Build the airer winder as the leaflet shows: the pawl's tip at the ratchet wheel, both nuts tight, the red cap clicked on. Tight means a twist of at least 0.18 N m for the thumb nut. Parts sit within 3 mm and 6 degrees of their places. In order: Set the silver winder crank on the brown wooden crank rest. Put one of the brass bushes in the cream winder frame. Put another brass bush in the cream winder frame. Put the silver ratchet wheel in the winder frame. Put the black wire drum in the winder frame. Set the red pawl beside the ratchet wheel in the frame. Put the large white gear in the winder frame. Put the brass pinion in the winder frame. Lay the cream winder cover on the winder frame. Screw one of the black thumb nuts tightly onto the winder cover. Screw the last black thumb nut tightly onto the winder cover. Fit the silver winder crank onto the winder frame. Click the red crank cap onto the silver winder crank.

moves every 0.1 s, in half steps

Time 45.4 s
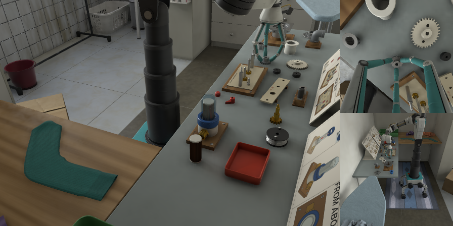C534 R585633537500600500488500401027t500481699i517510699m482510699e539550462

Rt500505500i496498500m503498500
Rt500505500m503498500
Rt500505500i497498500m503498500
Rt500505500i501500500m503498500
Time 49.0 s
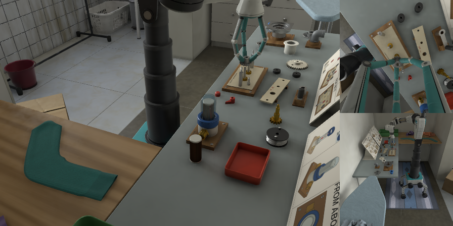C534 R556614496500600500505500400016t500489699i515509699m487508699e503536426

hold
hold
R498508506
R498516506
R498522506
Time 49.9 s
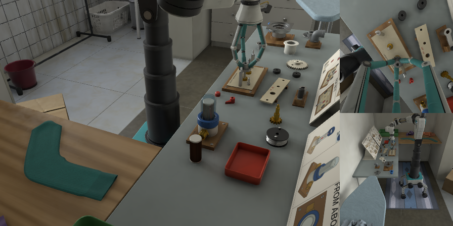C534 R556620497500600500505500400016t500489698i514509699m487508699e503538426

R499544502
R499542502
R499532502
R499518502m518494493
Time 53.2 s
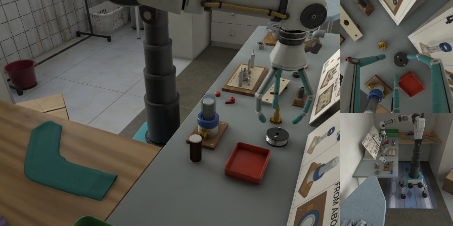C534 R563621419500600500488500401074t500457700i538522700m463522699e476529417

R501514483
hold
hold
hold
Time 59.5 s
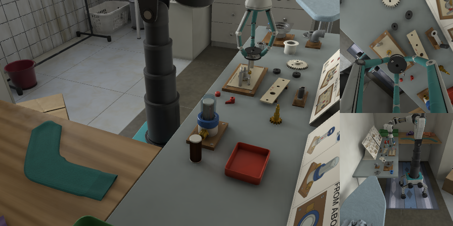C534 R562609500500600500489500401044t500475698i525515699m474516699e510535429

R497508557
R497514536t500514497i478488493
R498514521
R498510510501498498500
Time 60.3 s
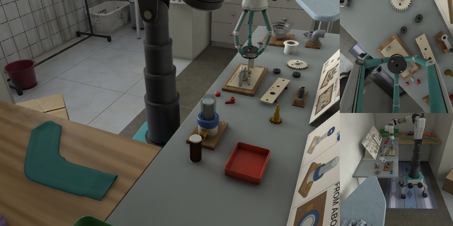C534 R562612508500600500490500400044t500474699i525515699m474516699e515538433

R501498503
R500504504497500503500
R501512507494500504500
R501516507
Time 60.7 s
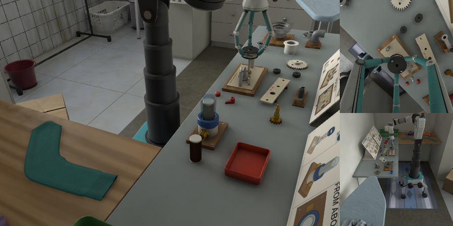C534 R562613508499600499490499401044t500474699i525515699m474516699e516538434

R501518507
R499520502
R497522501
R499530502
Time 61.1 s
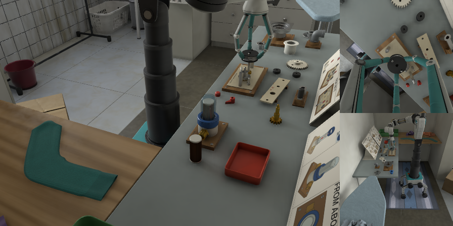C534 R563616508498600498490498401044t500474699i525515699m474516699e517540435

R498540504
R498546504
R499548502
R499540502
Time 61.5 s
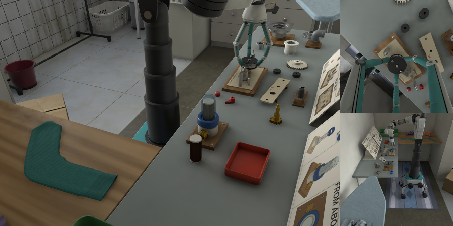C534 R563623508498600498490498401044t500474699i525515699m474516699e516543436

R499530502i477489493m522487493
R499516502
hold
hold
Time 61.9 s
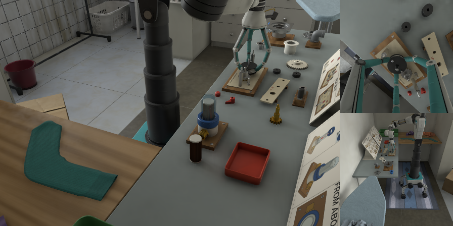C534 R563628508498600498490498401044t500474699i524516699m473515699e516545436

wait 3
Rt500513497i478487492m522489493
R498500504
hold
hold
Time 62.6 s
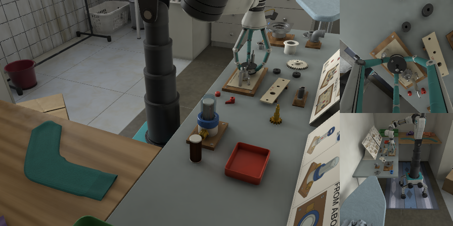C534 R563628508498600498490498401044t500474699i525515699m473515699e516545436

hold
Rt500507499i489494497m512494497
Rt500499500i500500501m500500501
Ri501500500m499500500
Rt500499500i501501500m499501500
Rt500498500i501501500m499501500
Rt500497500i502501500m498501500
R499498502t500490500i507503500m493504500
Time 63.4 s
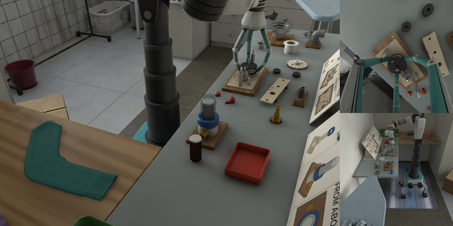C534 R562628508498600498490498401052t500470699i528517699m470517700e516545436

Rt500489500i508503500m493504500
Rm496502500
hold
R499490502
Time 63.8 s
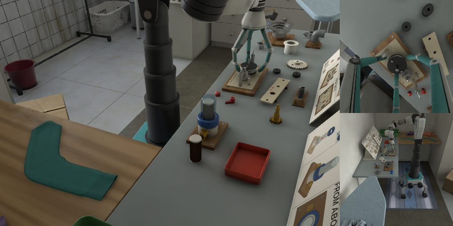C534 R563628508498600498490498401068t500460699i535520699m465520699e516545436

R499476502
R499456502
R499434502
R496424498498508499500
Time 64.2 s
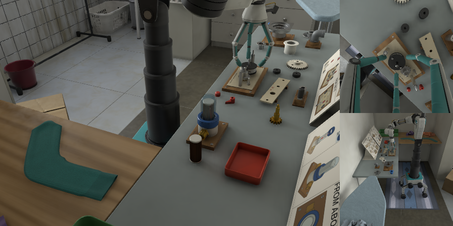C534 R563621508499600498490498401068t500460699i535520699m465520699e516543435

R492426492498518499500
R486440481498534499500
R483464469500550500500
R477484457500570500500
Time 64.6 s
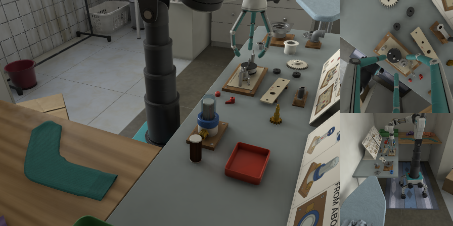C534 R561612505499600498471497404068t500460699i535520699m465520699e514538433

R472500444501590498500
R465508435499606497500
R460510426499620497500e408498456
R458512421499628497500e401494457
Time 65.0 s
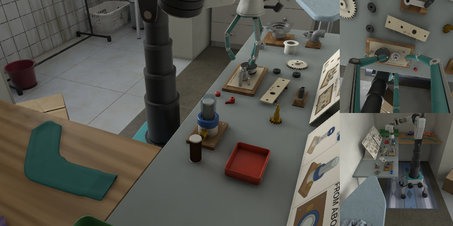C534 R555614494499600499422498437068t500460699i535520699m465520699e503539427

R459512419499632497500
R457512418499632497500
R457512418499632497500
R458512421501628498500
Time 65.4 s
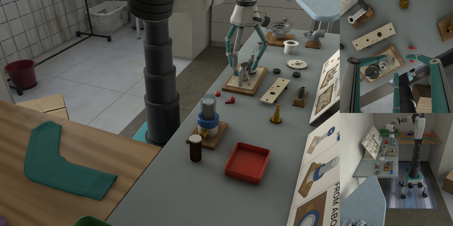C534 R549616480500600499400500506068t500460699i535520699m465520699e486538421

R461510424501620498500
R465510435500608500500
R472508444500592500500
R479506458500572500500
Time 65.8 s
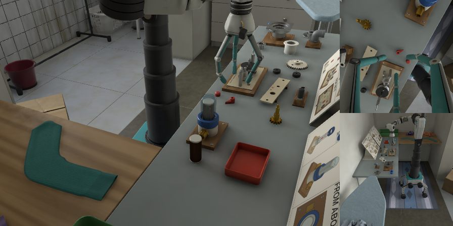C534 R543618469500600500421500561068t500460699i535520699m465520699e473536418

R485502469500552500500
R488502482500532500500
hold
R496498498498506499500
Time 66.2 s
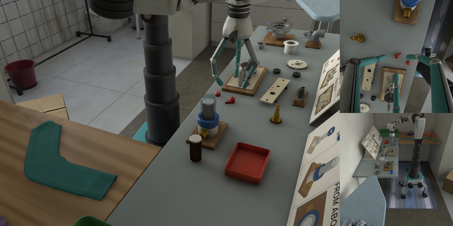C534 R541618466500600500434500575068t500460699i535520699m465520699e468535418

hold
hold
hold
R501502503500502500500t500502500i498499500m502499500
R501508503500504500500t500508500i493496500m507496500
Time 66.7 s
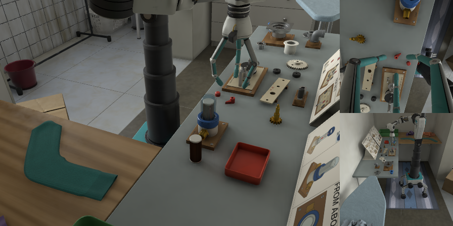C534 R541618466500600500434500575067t500460699i535520699m465520699e468535418

R501512503500506500500t500511500i490494500m510494500
R499514502500506500500t500511500i490494500m510494500
R499514502t500511500i490494500m511494500
R499514502500504500500t500503500i495497499m505497499
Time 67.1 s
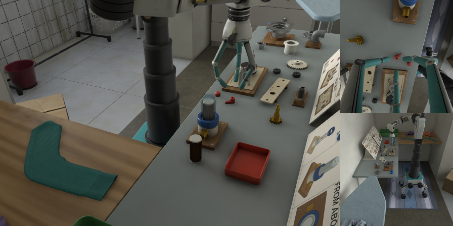C534 R542621466500600500436500577039t500474699i523513699m477513700e468536418

R499514502t500515495i480489493m520489493
R499514502t500503500i497499500m503498500
R499514502t500507499i492495498m509495498e498496499
R498514504t500517495i480488492m520488492
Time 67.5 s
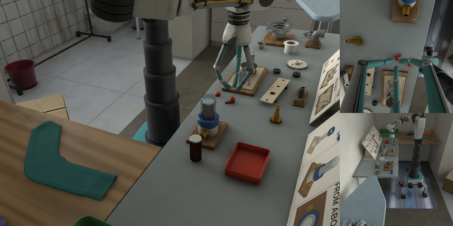C534 R542623465500600500437500578019t500482698i513508697m488507698e468536418

R500512504t500500501i500500501m500500501
R498514504t500492504i511507505m488507505
R499514502t500489504
R499514502
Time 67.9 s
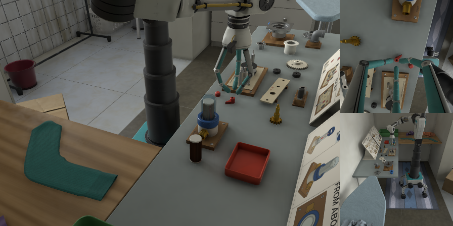C534 R542626466500600500437500578023t500481700i515509699m485509699e469537418

R499512502
R498512504
R499514502
R499514502
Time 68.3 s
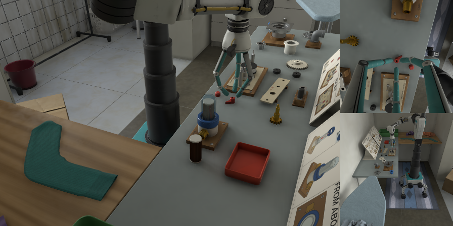C534 R542629466500600500437500578026t500480700i517510700m483510700e469538418

R499514502
R499514502
R498518504
R498518504
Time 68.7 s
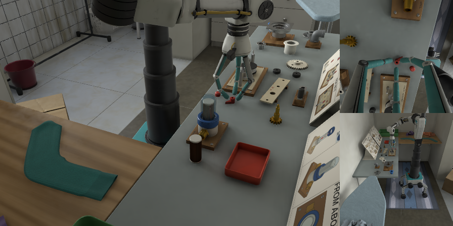C534 R542631465500600500437500578026t500480700i517510700m483510700e469539419

R498514504
hold
hold
hold
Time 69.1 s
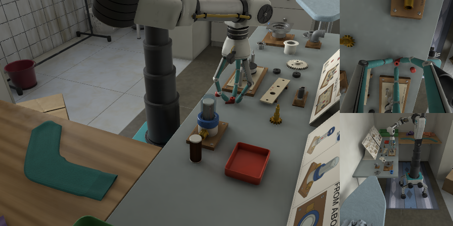C534 R542633466500600500437500578026t500480700i517510700m483510700e469539419

hold
Rt500505500i495497500m505497500
hold
Rt500505500i495497500m505497500
Rt500501500i499499500m501499500
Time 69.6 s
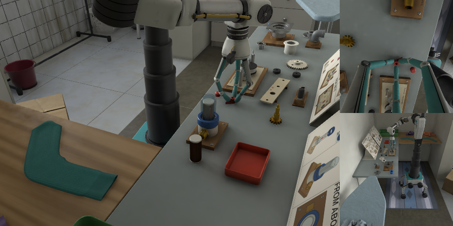C534 R542633466500600500437500578015t500486700i512507700m488507700e469539419

Rt500505499i494496498m506496498
Rt500509497i489493495m512494495
Rt500512496i485491494m516491494
hold
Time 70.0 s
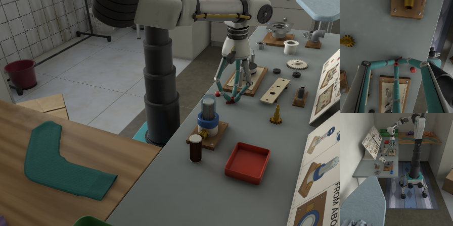C534 R542633466500600500437500578011t500488699i510505699m490506699e469539419

R499494502m514492494
R501486503500502500500i485493494
R502472505500506500500
R504458511500510500500
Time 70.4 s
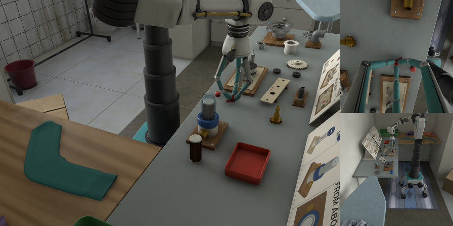C534 R542631466500600500439500579010t500488699i510506699m490506699e469539419

R511444520500524500500
R522432534500540500500
R534424547499562502500
R546418559499580502500
